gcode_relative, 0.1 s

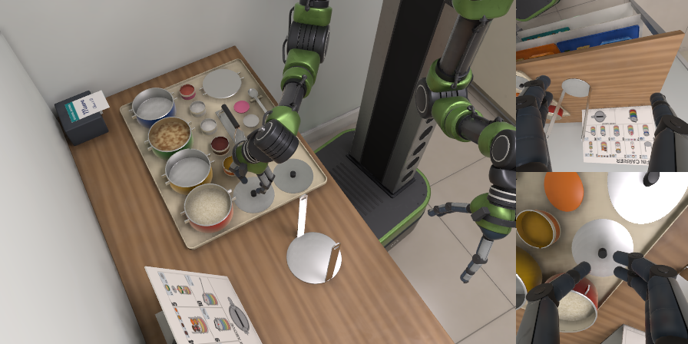R 530 30 67, 0 0 -100, -44 90 0, 29, tips 0 -24 145, 12 23 147, -12 23 147. L 342 477 203, 38 -19 -91, 45 89 0, 126, tips 0 75 145, 12 -74 147, -12 -74 147. Base. Camera 879 571 1139, -30 -44 -85, -79 62 -4

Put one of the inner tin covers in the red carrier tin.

T1 G91 G1 X0.4 Y0.0 Z-7.8 A0.0 B0.0 C0.0 S29.1
